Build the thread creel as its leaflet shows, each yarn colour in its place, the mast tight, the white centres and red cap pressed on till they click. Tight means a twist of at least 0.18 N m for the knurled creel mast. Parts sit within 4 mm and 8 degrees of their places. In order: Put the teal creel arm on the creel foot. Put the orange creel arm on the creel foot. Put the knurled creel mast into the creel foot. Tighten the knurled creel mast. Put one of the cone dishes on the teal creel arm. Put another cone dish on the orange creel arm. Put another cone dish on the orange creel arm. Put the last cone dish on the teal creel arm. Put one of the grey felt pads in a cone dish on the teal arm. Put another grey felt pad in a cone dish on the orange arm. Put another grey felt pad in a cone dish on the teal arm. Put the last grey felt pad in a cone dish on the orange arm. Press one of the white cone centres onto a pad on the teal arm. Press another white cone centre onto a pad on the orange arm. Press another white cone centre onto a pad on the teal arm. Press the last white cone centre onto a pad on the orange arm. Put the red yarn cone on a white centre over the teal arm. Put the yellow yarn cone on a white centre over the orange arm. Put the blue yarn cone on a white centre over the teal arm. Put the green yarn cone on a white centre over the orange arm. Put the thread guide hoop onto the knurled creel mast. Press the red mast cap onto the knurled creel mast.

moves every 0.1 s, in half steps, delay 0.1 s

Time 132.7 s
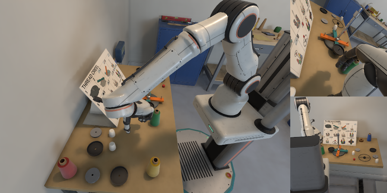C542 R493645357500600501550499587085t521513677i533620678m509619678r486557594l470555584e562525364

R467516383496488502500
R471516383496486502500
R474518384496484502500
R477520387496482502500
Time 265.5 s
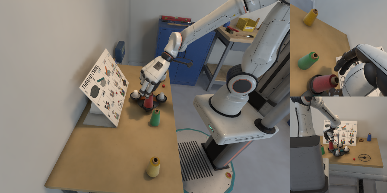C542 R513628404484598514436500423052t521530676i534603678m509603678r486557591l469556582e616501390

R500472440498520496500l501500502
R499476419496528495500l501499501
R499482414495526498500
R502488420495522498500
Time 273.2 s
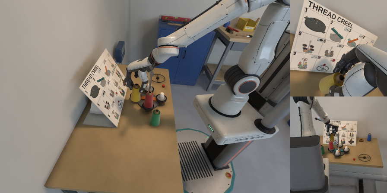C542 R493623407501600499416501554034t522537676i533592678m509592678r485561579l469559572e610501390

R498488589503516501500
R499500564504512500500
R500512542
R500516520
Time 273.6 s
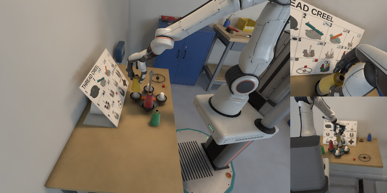C542 R492622425501600499422501563034t522537676i533592678m509592678r485561579l469559572e608502391

R501508506503502501500
hold
hold
hold
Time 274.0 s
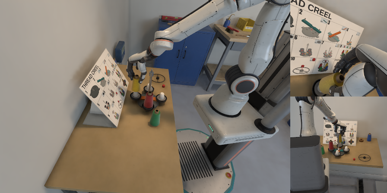C542 R492624426500600500423500564034t522537676i533592678m509592678r485561579l469559572e606502392

hold
hold
R501498497
hold
Rt500517496
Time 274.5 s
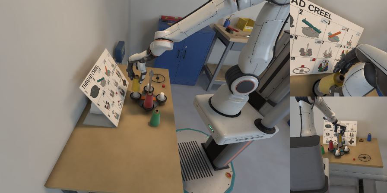C542 R492624426500600500423500564034t522537676i533592678m509592678r485561579l469559572e606502392

hold
hold
R500504500501500497500
R498510501503500496500
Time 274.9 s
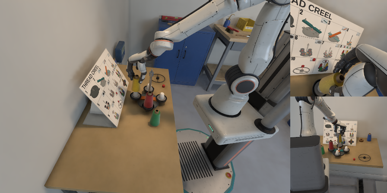C542 R492624426500600500423500564034t521537676i533592678m509592678r485561579l469559572e606502392

R498516501
R501518502
R503522501
R502522499
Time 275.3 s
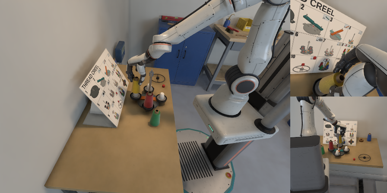C542 R492628426502600501423501564034t521537676i533592678m509592678r485561579l469559572e603502392

R502520499
R500520500
R500520500
R503518501
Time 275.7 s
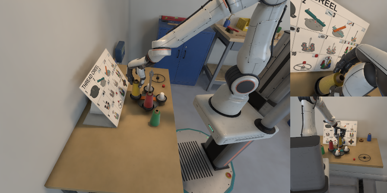C542 R492633426502600501423501564034t521537676i533592678m509592678r485561579l469559572e599503393

R503510501
hold
hold
R502500499t500513497i499494499m500493498
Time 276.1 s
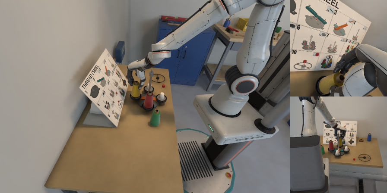C542 R492635426502600501423501564034t521537676i533592678m509592678r485561579l469559572e598503393

Rt500504499i500498499m500498499
R500502500t500499500i500501500m500501500
Rt500499500i500501500m500501500
Rt500499500i500502500m500502500
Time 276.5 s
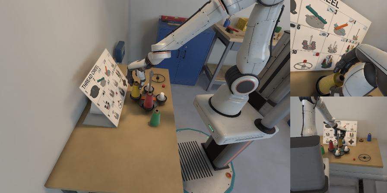C542 R492635426502600501423501564036t521535676i534593678m509593678r485561579l469559572e597504393

R503496501t500498500i500502500m500502500
R503494501t500495500i500506500m500507500r500499502l500499502
R502492499t500494500i500507500m500509499
R502484499499500498500t500497500i500506500r500497508l501497507
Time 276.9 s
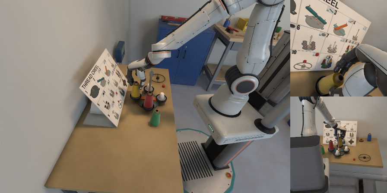C542 R492635426502600501423501564043t521533676i534597678m509597679r485560580l469559572e598503393

R500474500m500503500r500498506l501498504
R501464502l501498508
R499460503r500500503
R494456516l501500505
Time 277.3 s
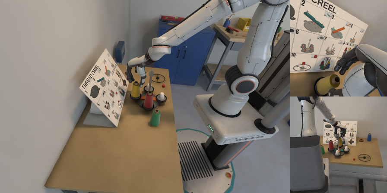C542 R492630426502600501423501564052t521530676i534603678m509604678r486558587l469556579e601503393

R486456535r500500503
R472458566r500500503l501500502
R460466592500500500500r500500503
R450474605r500500503
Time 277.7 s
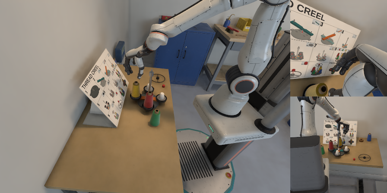C542 R489621434503600501423501564052t521530676i534603678m509603678r486558591l470556584e602503394

R449482608501500502500
R446488610
R443492609502502504500
R442498607
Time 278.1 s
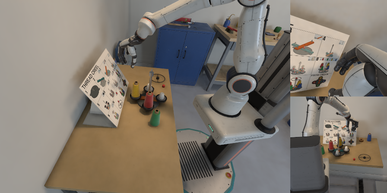C542 R477617458503600500423502563052t521530676i534603678m509603678r486558594l470555585e589507402

R441502605502502504500
R439508604
R439512604
R441520605
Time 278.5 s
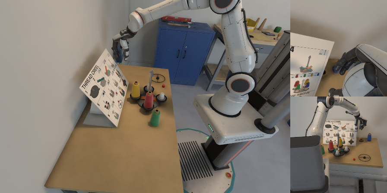C542 R464617481502600499423503564052t521530676i534603678m509603678r486558594l470555585e575516415

R443526604503500505500
R446534601
R452540596
R461544581
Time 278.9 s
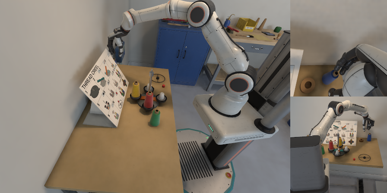C542 R450624506502600498423503563052t521530676i534603678m509603678r486558594l470555585e561533429

R470544563
R482538537
R492530519
R496516506502500504500
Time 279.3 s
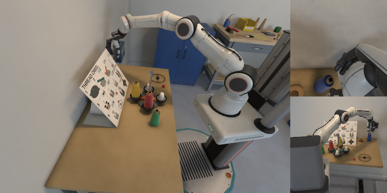C542 R444634518501600499423502564052t521530676i534603678m509603678r486558594l470555585e554551438

hold
hold
hold
hold
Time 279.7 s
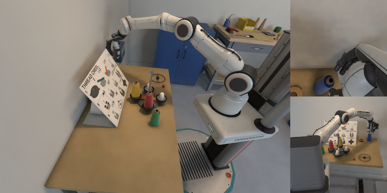C542 R444635518500600499423501563052t521530676i534603678m509603678r486558594l470555585e553553439

hold
hold
R504496498
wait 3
R499512494
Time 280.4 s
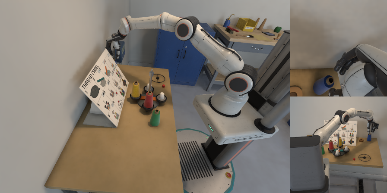C542 R444635518500600499423500564052t521530676i534603678m509603678r486558594l470555585e553553439

R495528489
R494540487
R498538490
R502534495503500501500
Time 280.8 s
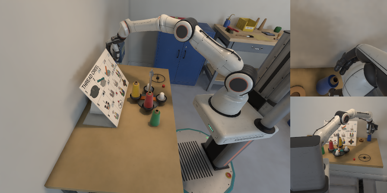C542 R443640517500600499423501563052t521530676i534603678m509603678r486558594l470555585e552554439

R503526496
R501514497
hold
R502496499
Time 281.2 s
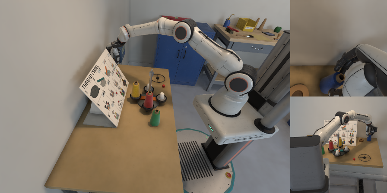C542 R442647516500600500423500564052t521530676i534603678m509603678r486558594l470555585e551556439

hold
hold
hold
Rt500505500i500496500m500494500
hold
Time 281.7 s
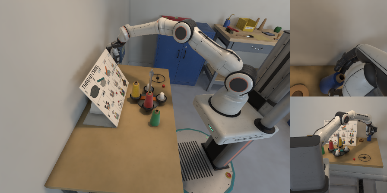C542 R442647516500600500423500564052t521530676i534603678m509603678r486558594l470555585e551556439

Ri500496500m500494500
Rt500504500i500496500m500494500
Ri500496500m500494500
Rt500504500i500496500m500494500
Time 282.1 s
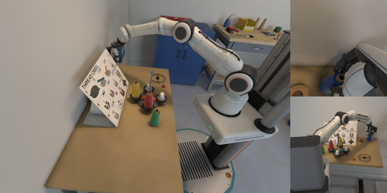C542 R442647516500600500423500564040t521535676i534598678m509596678r486558594l470555585e551556439

Rt500499500i500496500m500500499
Ri500496500
Rt500502500i500501500m500497499
Rt501510498i499498499m500494499r500500498l500500498
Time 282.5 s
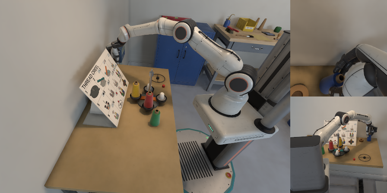C542 R442647516500600500423500564038t521534677i534593678m509594678r486558594l470555585e551556439

Rt501515497i499496499m500492498r500500496l501500496
Rt501509498i500497499m500495498r500500496l501501496
R502490499t500510498i500496499m500494498r500500496l501501496
R502476499t500512498i499495499m499493498r500500496l501501496
